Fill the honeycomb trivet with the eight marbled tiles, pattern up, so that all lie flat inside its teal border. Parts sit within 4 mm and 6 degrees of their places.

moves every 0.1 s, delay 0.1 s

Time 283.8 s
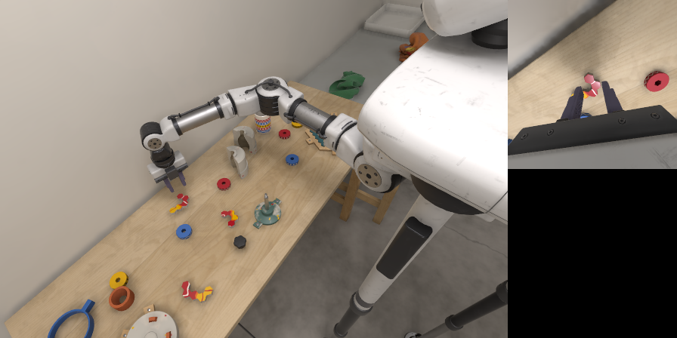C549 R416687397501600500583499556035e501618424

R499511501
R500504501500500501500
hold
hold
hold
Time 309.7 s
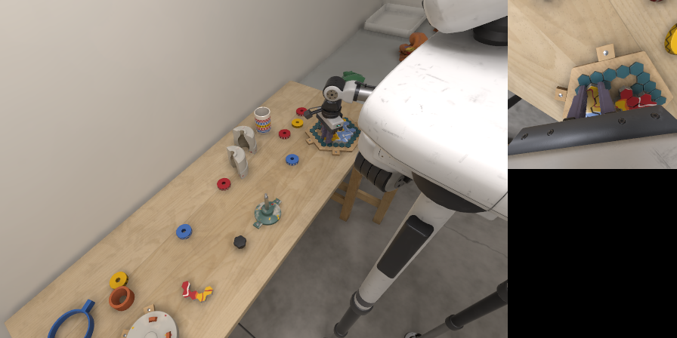C549 R553695455500600500463499593021e634636412

hold
R500500500500500500537
hold
hold
hold
hold
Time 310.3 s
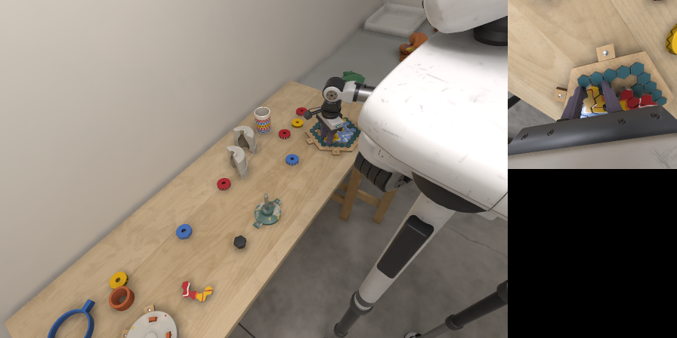C549 R553695455500600501463499593042e634636412

hold
hold
R500496500
R500489500
R494479495
R484471488e494484511
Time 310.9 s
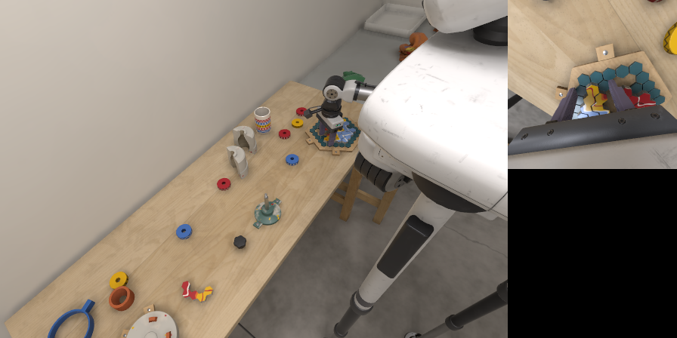C549 R553694455500600501463499593058e634635412

R471468479e488483518
R461471471e480486525
R455475465e473489530
R453479462e466490533
R454481461e463490533
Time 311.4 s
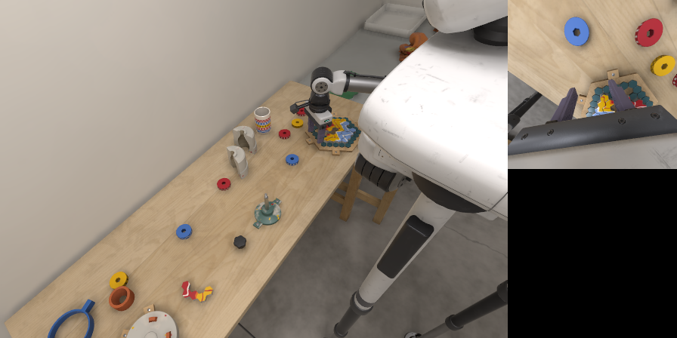C549 R538678443500600501464499593058e626628423

R454483460499501500500e457489533
R454485459e451489533
R455486458500501500500e445488531
R455487457500501500500e440487528
R456488456499501500500e436485523
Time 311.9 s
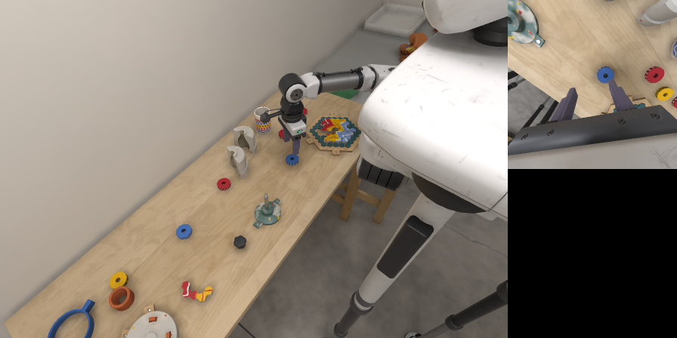C549 R513669421500600501465499594058e602622440

R456490455499501501500
R457491455
R457491454499501500500
R457492453
R458494452499501500500e428487494
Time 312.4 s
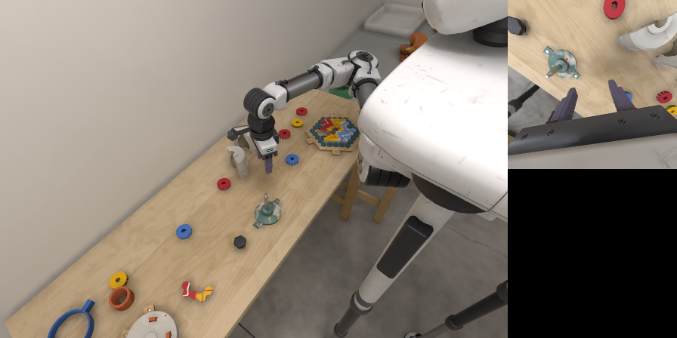C549 R491664397500600501467499594058e565615448

R459496452e431486487
R460497452500501501500
R460498451500501501500
R461499450499502500500
R461501449e441496468
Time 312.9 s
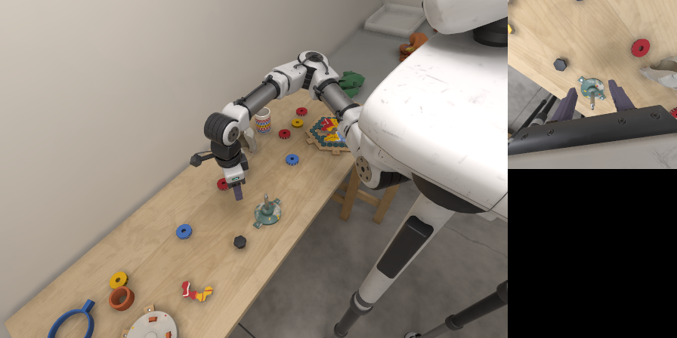C549 R469662371500600501468499595058e528609440

R462504449e445497464
R463507449500501501500e449500461
R465510449e453504459
R466513449499501500500e457506457
R467519450e461509455
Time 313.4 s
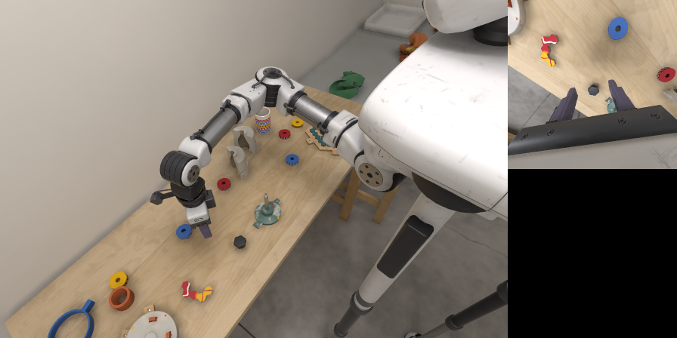C549 R450664344500600500471500596058e499608420

R469525451e466512455
R473533455500501501500
R478541462
R485544474
R491542486e492521485
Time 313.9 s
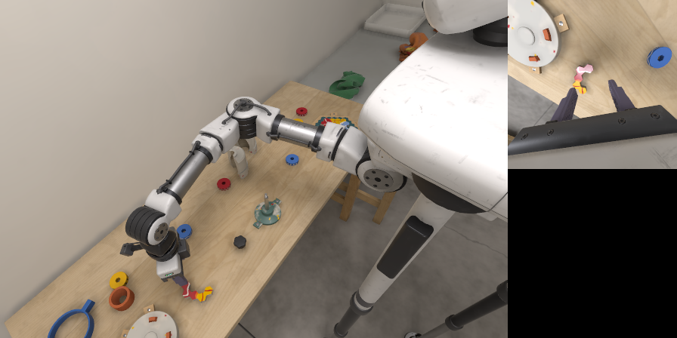C549 R436676321500600501472500596058e482616397

R496531495
R499519499
R500509501
hold
hold
